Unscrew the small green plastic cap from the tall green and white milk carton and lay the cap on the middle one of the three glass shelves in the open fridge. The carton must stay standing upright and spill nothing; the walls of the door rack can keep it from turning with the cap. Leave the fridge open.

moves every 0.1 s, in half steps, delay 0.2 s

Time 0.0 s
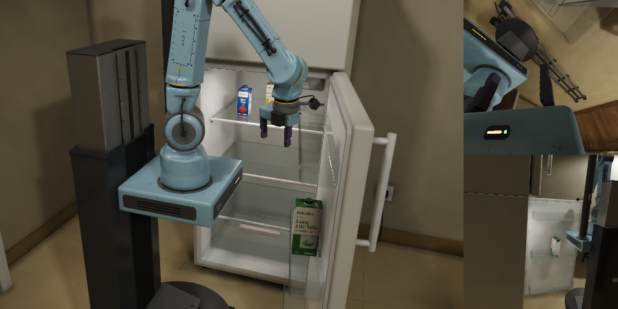C523 R543608516506600507569501427072e482504538

hold
B500496501
B500486505
B500473509
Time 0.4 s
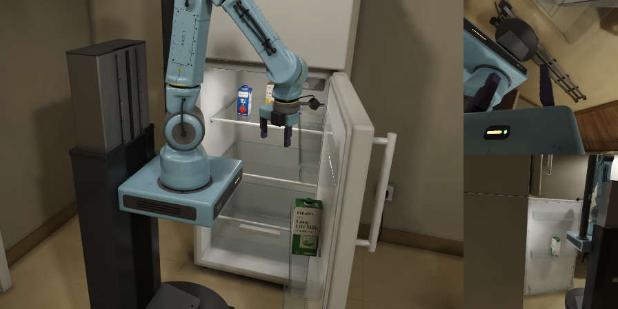C523 R543608516506600507569501427072e482504538

B499460513
B499451516
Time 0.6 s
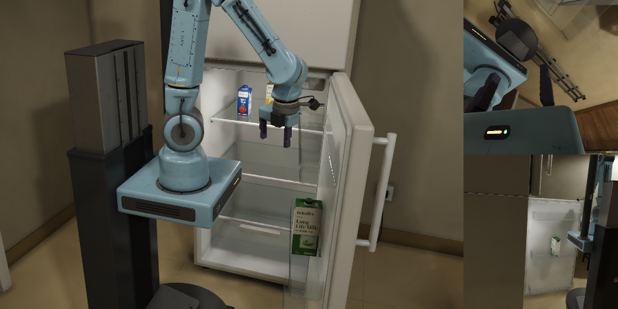C523 R541608512506600507570501428072e480504533

B499445518
B497441519
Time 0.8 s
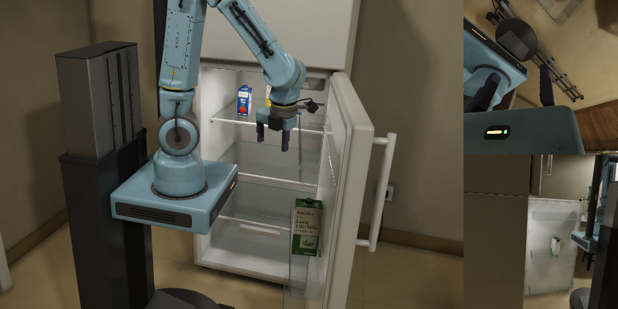C523 R538608504506600507571501430072e477504524

B496441520
B496444519
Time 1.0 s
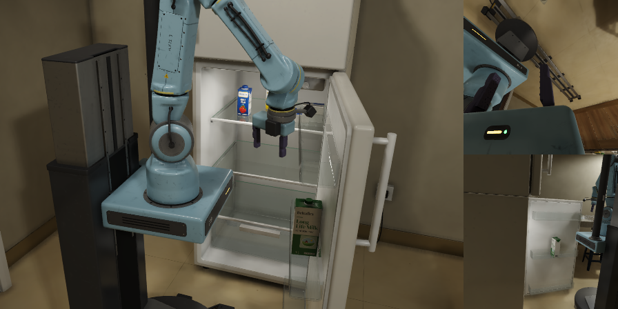C523 R535608494506600508573501432072e473504512

B496452516
B496461513
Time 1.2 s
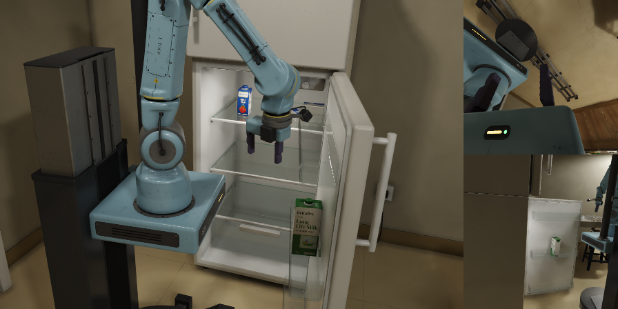C523 R532608484506600508575501434072e470504501

B497474509
B498487504
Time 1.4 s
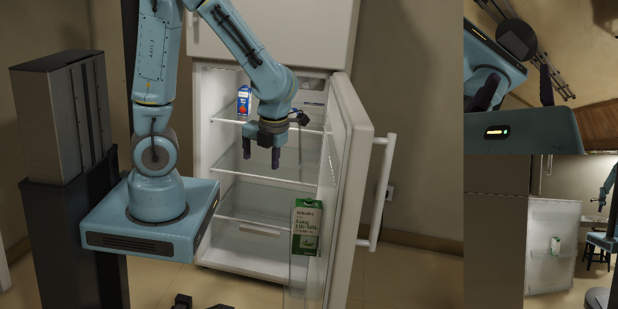C523 R529608477505600508577501436072e467504492

hold
hold
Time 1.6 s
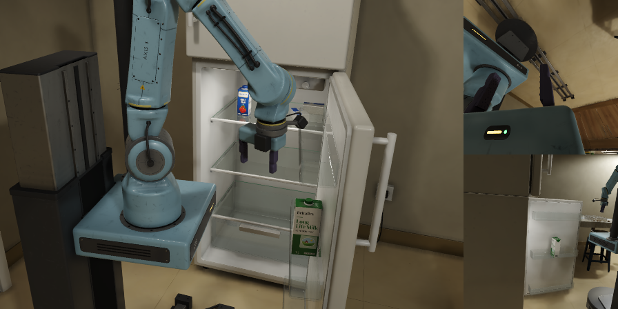C523 R528608475505600508577501436072e466504489

hold
hold
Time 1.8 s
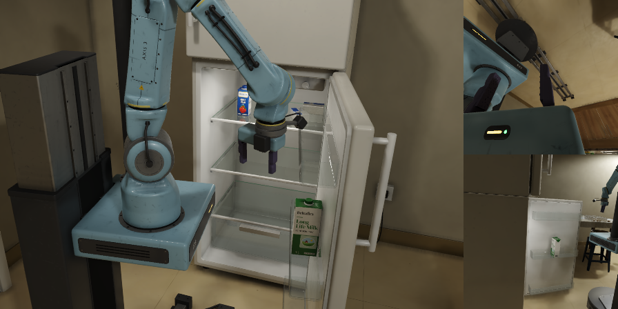C523 R529608475505600508577501436072e466504490

hold
hold
R500502500
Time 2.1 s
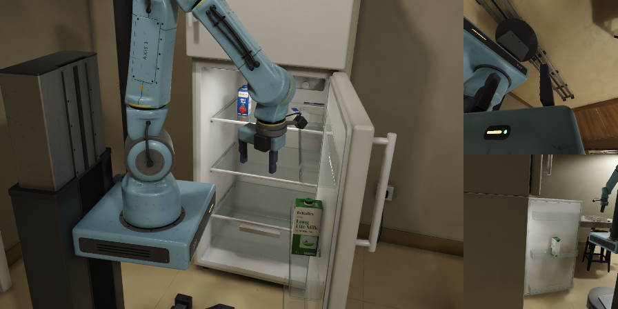C523 R529608475505600508577501436072e466504490

R500508500e500508500
R500518500e500518500
R500526500e497528499
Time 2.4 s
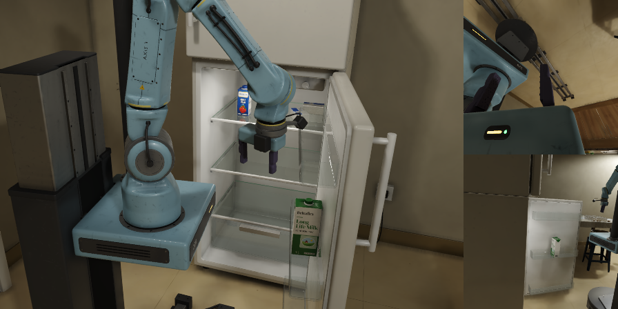C523 R529609475505600508577501436072e466504490

R500534500e497536499
R500540500e500540500
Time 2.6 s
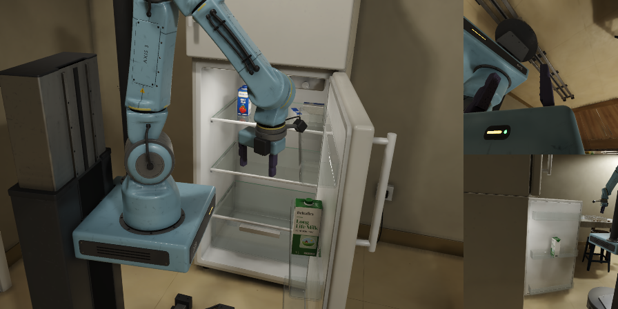C523 R529612475505600508577501436072e466507490

R500546500e505540502
R500552500e510542502
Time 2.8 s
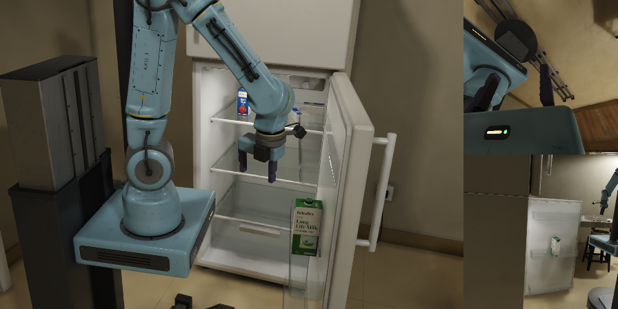C523 R529616475505600508577501436072e466512490

R500546500e504542500
R500542500e502542499
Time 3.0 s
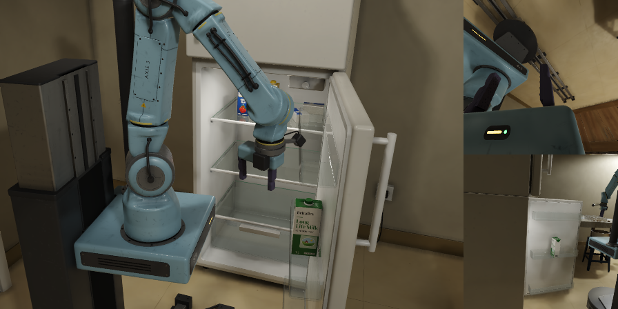C523 R529622475505600508577501436072e467516490

R500542500e500542500
R500542500e500542500
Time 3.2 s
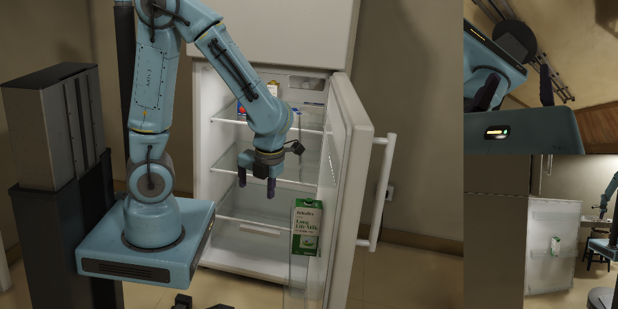C523 R529627475505600508577501436072e467521490

R500538500e497540499
R500540500e500540500
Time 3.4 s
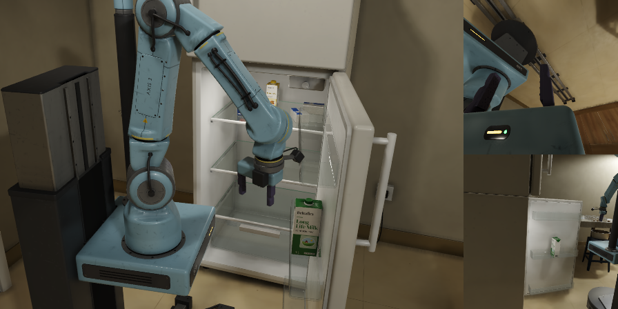C523 R529631475505600508577501436072e468525490

R500540500e500540500
R500538500e498540501
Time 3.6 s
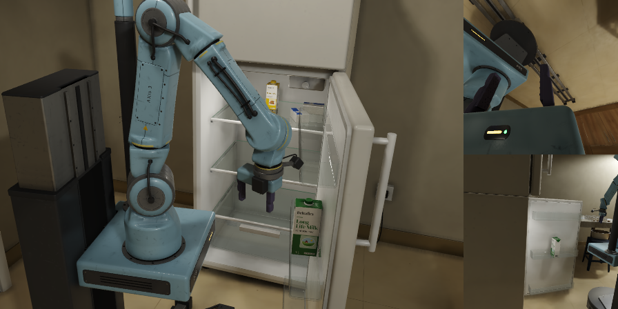C523 R529636475505600508577501436072e467530490

R500540500e500542500
R500542500e500542500
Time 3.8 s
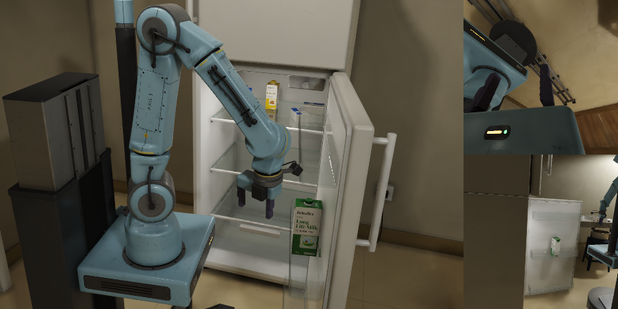C523 R529640475505600508577501436072e467534490

R500540500e497540499
R500540500e500540500
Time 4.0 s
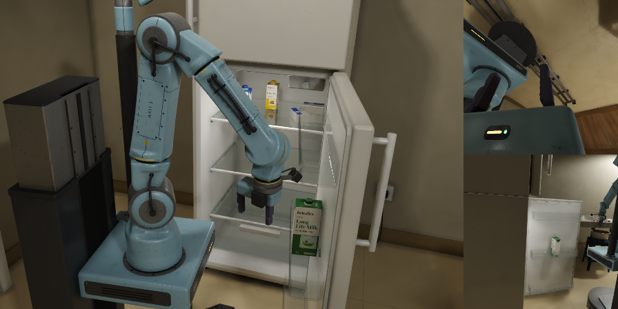C523 R529645475505600508577501436072e468539490

R500540500e500540500
R500540500e500540500
